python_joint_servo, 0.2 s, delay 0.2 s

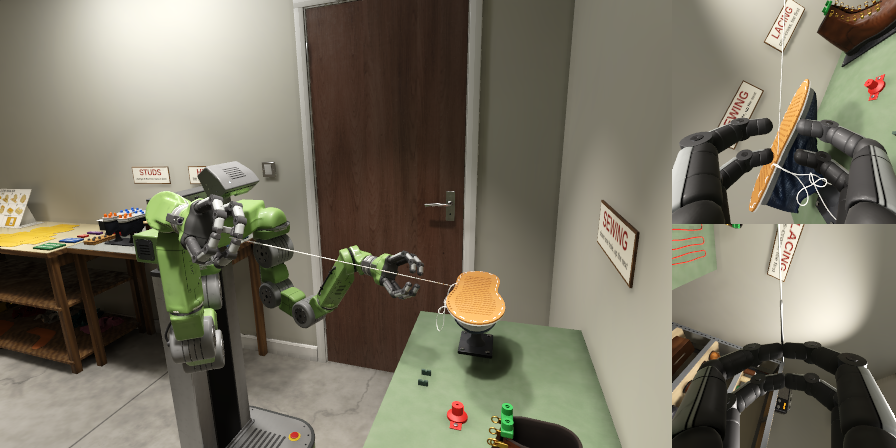R joints 53 42 75 61 62 -108 10, 486 -539 1277, 90 -43 -1, 18 36 91, 0, tips 18 -7 130, 18 5 131, -18 7 130, -18 -5 130. L joints -17 -1 68 78 27 -65 38, 663 -15 1022, 91 -41 0, -18 -40 -90, 23, tips 18 19 131, 18 -19 131, -18 -19 131, -18 19 131. Torso joints 407. Base. Camera 890 -1037 1444, -40 89 -24, 92 40 -5
right.servo_j([0.919, 0.737, 1.305, 1.070, 1.074, -1.884, 0.171])
right.gripper.move(0.000)
right.move_thumb(0.018, -0.007, 0.130)
right.move_index(0.018, 0.005, 0.131)
right.move_middle(-0.018, 0.007, 0.130)
right.move_ring(-0.018, -0.005, 0.130)
left.servo_j([-0.296, -0.022, 1.189, 1.370, 0.466, -1.133, 0.667])
left.gripper.move(0.023)
left.move_thumb(0.018, 0.019, 0.131)
left.move_index(0.018, -0.019, 0.131)
left.move_middle(-0.018, -0.019, 0.131)
left.move_ring(-0.018, 0.019, 0.131)
torso.move(0.407)
base.move(0.000, 0.000, 0.000)

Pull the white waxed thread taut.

right.servo_j([1.187, 1.038, 1.121, 0.816, 1.280, -1.742, 0.007])
right.move_thumb(0.018, -0.004, 0.129)
right.move_index(0.018, 0.001, 0.128)
right.move_middle(-0.018, 0.002, 0.128)
right.move_ring(-0.018, 0.000, 0.128)
left.servo_j([-0.327, 0.168, 1.106, 1.202, 0.449, -1.069, 0.537])
left.gripper.move(0.022)
